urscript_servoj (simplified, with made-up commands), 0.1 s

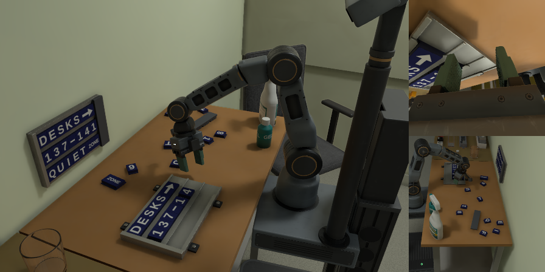R joints -9 10 113 12 69 -142, 407 92 61, -23 16 -96, -57 -82 0, 54. Torso joints 467. Base. Camera 111 970 690, 24 -84 -49, -96 -27 0
servoj([-0.1558, 0.1825, 1.9648, 0.2135, 1.2071, -2.4743])
rq_move(108)
set_torso([0.467])
set_base([0.000, 0.000, 0.0000])

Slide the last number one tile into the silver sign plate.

servoj([0.0029, 0.1262, 2.0286, 0.1916, 1.1215, -2.3107])
set_base([0.000, 0.000, 0.0006])
